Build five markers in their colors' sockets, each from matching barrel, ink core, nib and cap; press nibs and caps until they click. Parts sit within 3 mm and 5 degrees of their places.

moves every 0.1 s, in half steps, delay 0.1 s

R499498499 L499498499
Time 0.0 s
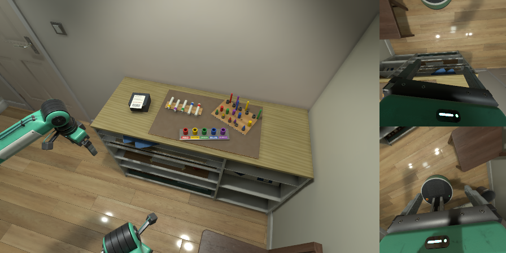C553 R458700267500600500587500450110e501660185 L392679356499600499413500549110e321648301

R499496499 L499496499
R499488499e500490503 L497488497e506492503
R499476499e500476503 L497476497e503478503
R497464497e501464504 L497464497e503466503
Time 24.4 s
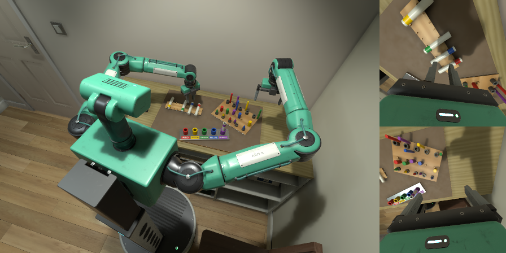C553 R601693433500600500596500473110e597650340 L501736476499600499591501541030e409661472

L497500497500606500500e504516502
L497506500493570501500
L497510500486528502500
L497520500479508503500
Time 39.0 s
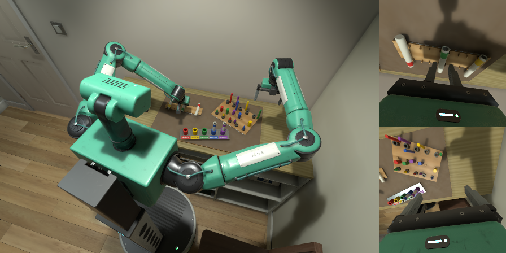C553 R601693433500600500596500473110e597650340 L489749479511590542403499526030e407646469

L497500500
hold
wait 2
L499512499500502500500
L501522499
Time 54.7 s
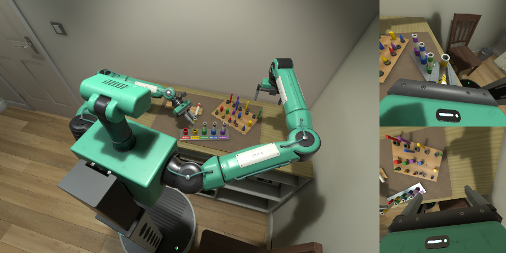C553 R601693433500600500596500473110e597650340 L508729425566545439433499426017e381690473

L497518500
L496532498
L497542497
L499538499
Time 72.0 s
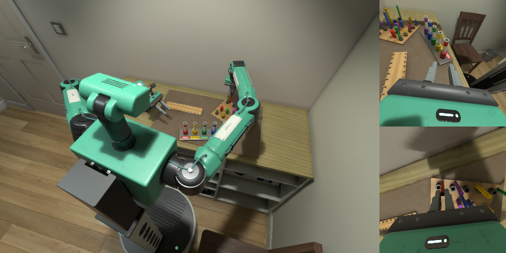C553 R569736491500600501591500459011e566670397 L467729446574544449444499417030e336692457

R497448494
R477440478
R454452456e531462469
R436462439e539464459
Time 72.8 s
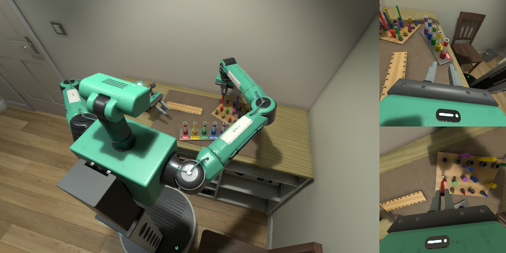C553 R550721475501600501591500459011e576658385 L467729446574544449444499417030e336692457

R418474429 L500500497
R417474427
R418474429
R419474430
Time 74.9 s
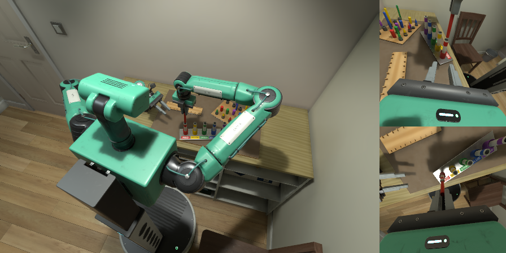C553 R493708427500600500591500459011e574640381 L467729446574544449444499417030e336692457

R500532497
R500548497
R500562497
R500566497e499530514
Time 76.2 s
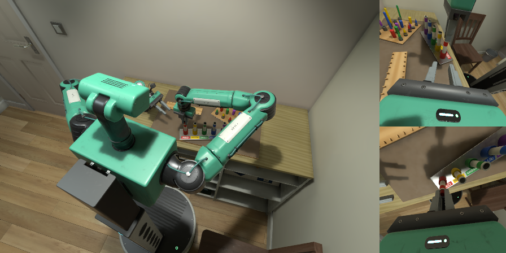C553 R493729427499600500591501459015e574651386 L467729446574544449444499417030e336692457

hold
hold
hold
hold
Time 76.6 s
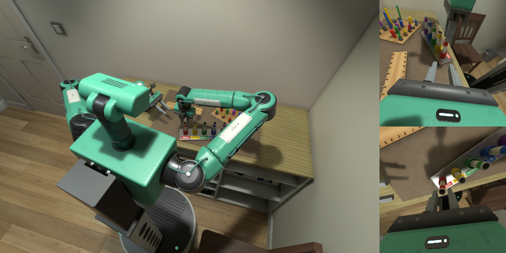C553 R493729427499600500591501459026e574651385 L467729446574544449444499417030e336692457

hold
hold
R511484503
R526472511
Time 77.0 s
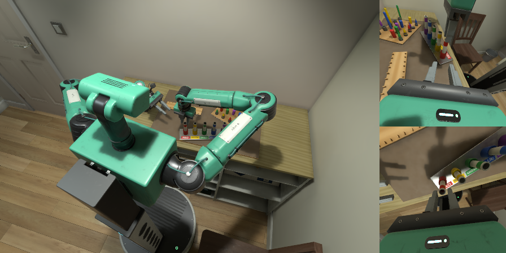C553 R493728427499600500591501459026e574651385 L467729446574544449444499417030e336692457

R557480524
R583496535
R599504540
R602504543e530510462
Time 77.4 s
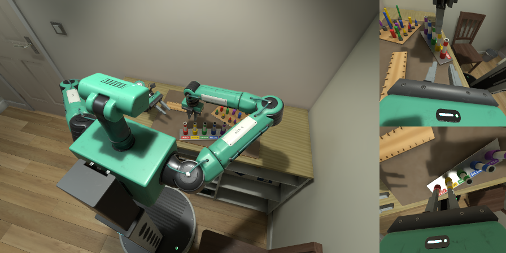C553 R507725433499600500591501459026e579651379 L467729446574544449444499417030e336692457

R599504542
R597502544
R599502542
R599504542
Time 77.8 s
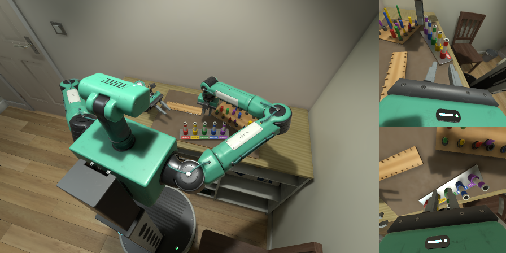C553 R528726443499600500591501459026e586653371 L467729446574544449444499417030e336692457

R599504542
R600502544
R597502544e500508503
R597504544
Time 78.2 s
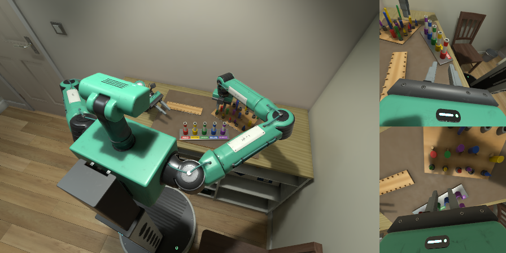C553 R549727452499600500591501459026e588657368 L467729446574544449444499417030e336692457

R599502545
R599502542
R596502542
R597504544
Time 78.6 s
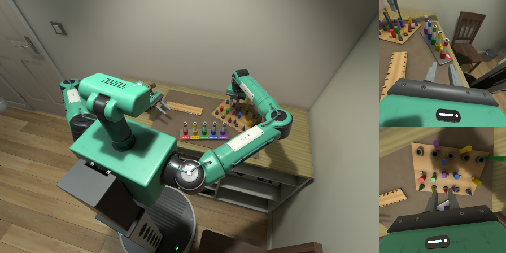C553 R570728461499600500591501459026e588659369 L467729446574544449444499417030e336692457

R597502544
R592504541502500496500
R565510530
R537516517
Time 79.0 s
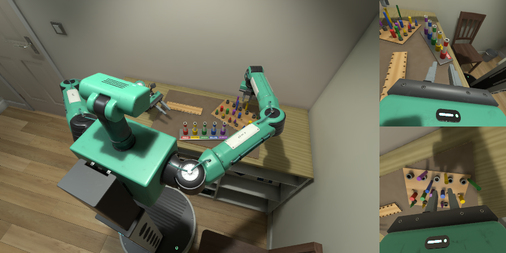C553 R590729470500600500591500459026e584663376 L468729446574544449444499417030e336692457

R515512508
hold
R499498499
hold
hold
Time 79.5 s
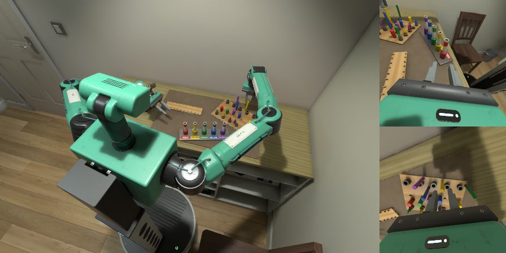C553 R593732472501600501591500459026e582666379 L467729446574544449444499417030e336692457

hold
hold
R497498500
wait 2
R499498496
hold
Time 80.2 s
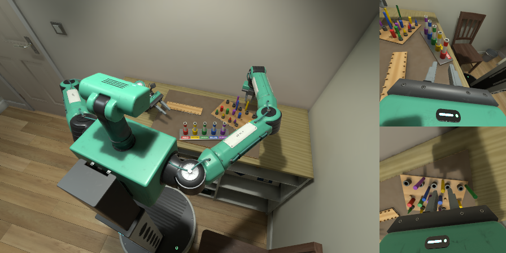C553 R593732473501600501591500459026e582666379 L467729446574544449444499417030e336692457

R500504497
R500512497501500501500
R500518497
R500518497
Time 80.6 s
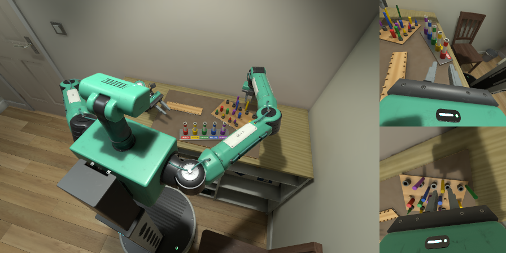C553 R593734472500600501591500459026e583667379 L467729446574544449444499417030e336692457

R500512497
hold
hold
R499498499500500500483
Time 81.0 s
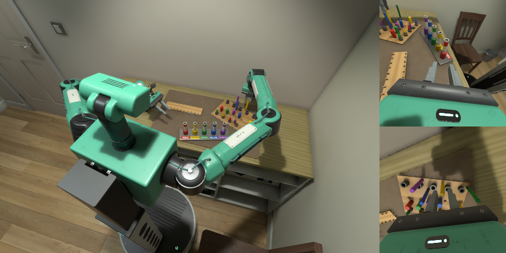C553 R593736472500600501591500459026e583668379 L467729446574544449444499417030e336692457

hold
hold
hold
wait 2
R500474497
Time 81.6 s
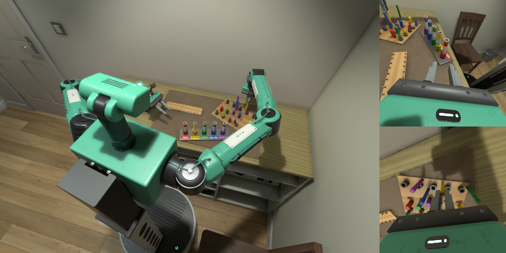C553 R593736472500600501591500459011e582668379 L467729446574544449444499417030e336692457

R495450494e497474503
R474442483e505462487
R448452469e514470477
R428464457e518474467
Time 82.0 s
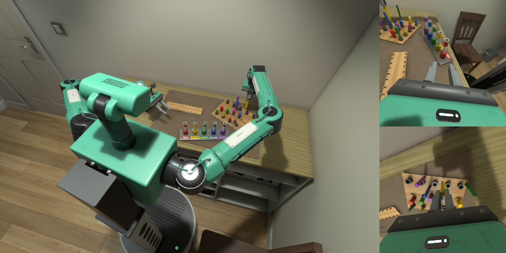C553 R591728471500600501591500459011e583663377 L468729446574544449444499417030e336692457

R414470451
R409474448
R409474448
R407476449499500501500
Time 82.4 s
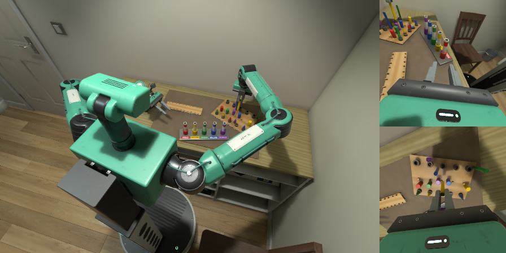C553 R574722462500600501591500459011e588657369 L467729446574544449444499417030e336693457

R409476448
R409476451
R407476449e499478493
R407476449e494474500
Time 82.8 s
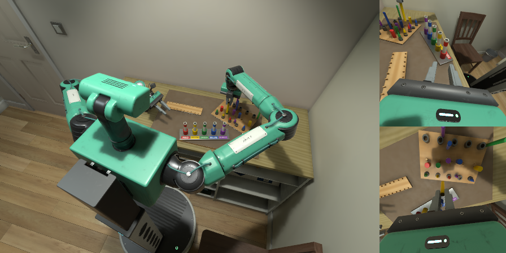C553 R552717451500600501591500459011e589652364 L467729446574544449444499417030e336692457

R410474449
R407474449499500501500
R407476449
R410476449
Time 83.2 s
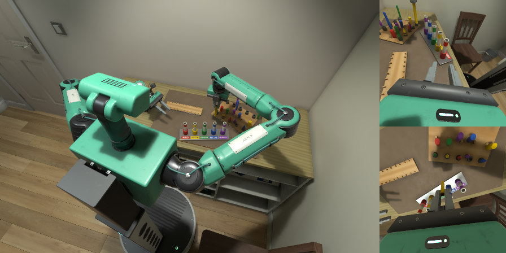C553 R536712442500600501591500459011e588648364 L467729446574544449444499417030e336692457

R410476449e481474518
R410476449e476470522
R417478454
R441492465
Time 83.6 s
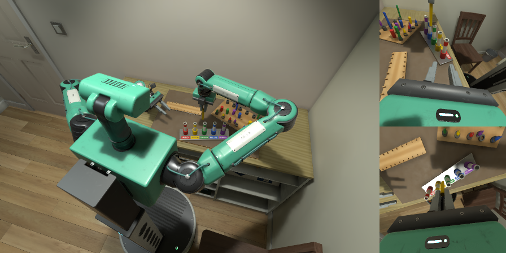C553 R517708431500600501591500459011e584642367 L467729446574544449444499417030e336693457

R464506479
R488510490
hold
R500498497
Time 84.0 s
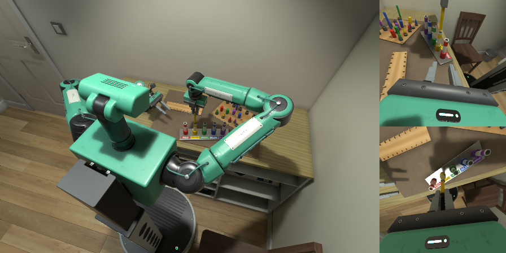C553 R508708427500600500591500459011e582641371 L467729446574544449444499417030e336693457

hold
R500498497
R501504499
R500508497
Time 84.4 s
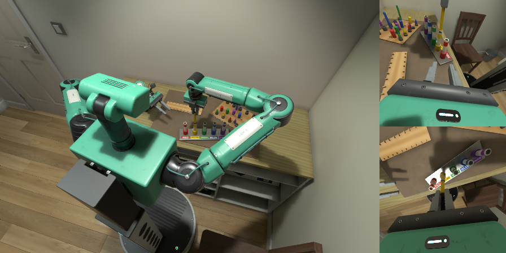C553 R507708427499600500591501459011e582641371 L467729446574544449444499417030e336693457

R500512497
R500518497
R500534497
R500548497
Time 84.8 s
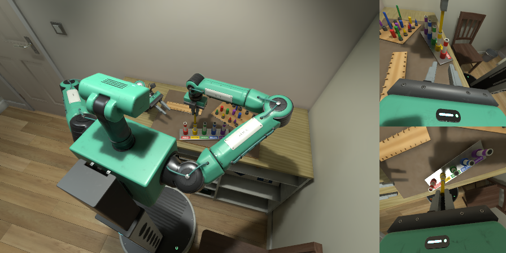C553 R508710427499600500591501459011e582642371 L467729446574544449444499417030e336693457

R500560497e498526515
R500566497e498526515
R500556497
R500542497500500500500
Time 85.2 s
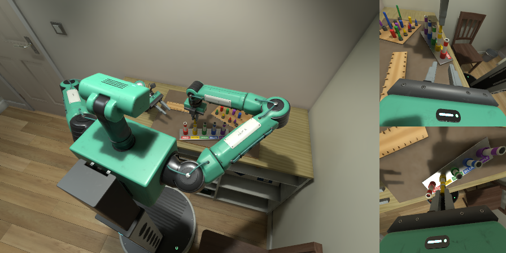C553 R508723427500600500591500459011e582648374 L467729446574544449444499417030e336693457

R500520497
hold
hold
hold
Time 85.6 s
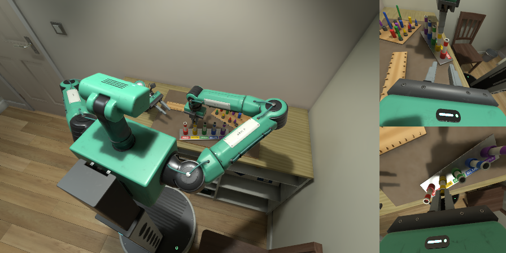C553 R507728427500600500591500459011e582651375 L467729446574544449444499417030e336693457

hold
hold
R503498497
hold
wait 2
